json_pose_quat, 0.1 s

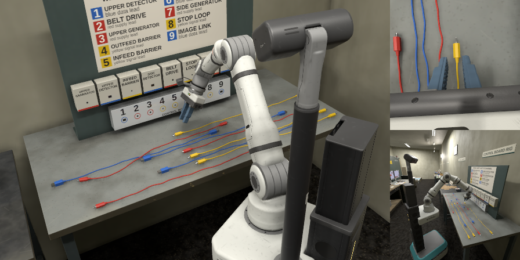R 580 -230 75, 21 46 -86, 90 -43 0, 22. Base. Camera -336 871 936, 52 -66 -54, -81 -59 -6
{"arm": {"position": [0.580, -0.230, 0.075], "rotation": [0.141, -0.815, -0.517, -0.220], "gripper": 0.022}, "base": [0.000, 0.000, 0.000]}

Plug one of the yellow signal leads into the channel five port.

{"arm": {"position": [0.582, -0.226, 0.065], "rotation": [0.140, -0.816, -0.515, -0.220]}}
